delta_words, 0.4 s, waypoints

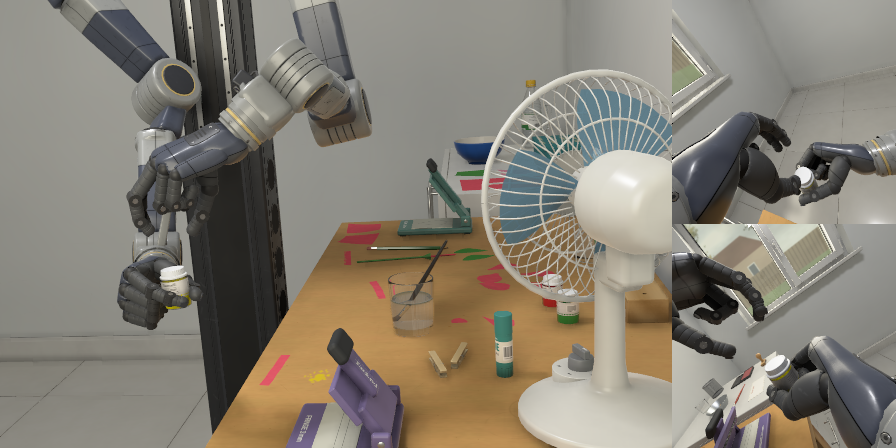R -211 310 989, 71 21 -67, -64 -19 -74, 0, tips 24 34 122, 17 53 123, 7 46 60, -10 43 55, -22 42 51. L -219 213 1001, -31 95 10, 87 24 43, 42, tips 15 -18 124, 23 -75 125, 6 -75 125, -10 -40 66, -21 -39 60. Camera 462, -2 22 97, 100 8 0

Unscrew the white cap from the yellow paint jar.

R right 1 down 2 near 2 tipaway 1 ccw 3 tipleft 1 close 1t497529487i504478489m499499503r500500500l501499501 L right 1 near 5 tipnear 5 cw 12 tipright 10 open 1t500500500i500500500m500500500r501500500l501500500
